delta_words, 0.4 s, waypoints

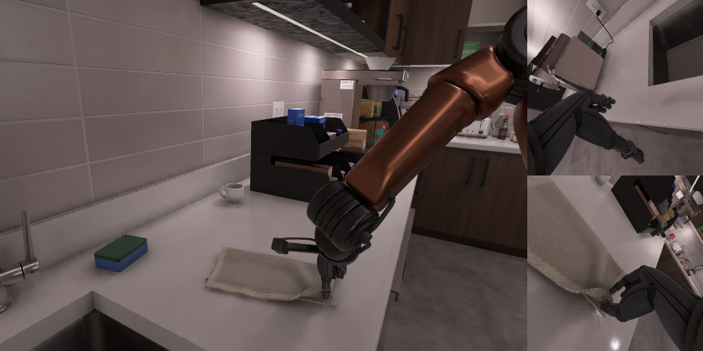R 124 346 479, 1 100 1, 27 -1 96, 9, tips 12 24 104, 13 55 105, 5 37 61, -8 34 55. L -83 251 -141, 0 100 0, 96 0 28, 81, tips 13 10 103, 18 -89 104, 3 -89 105, -11 -90 102. Camera 372, 1 28 96, 100 -3 0

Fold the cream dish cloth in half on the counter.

R up 9 near 2 cw 1 close 4t501507498i501498499m500500501r500500501 L right 0
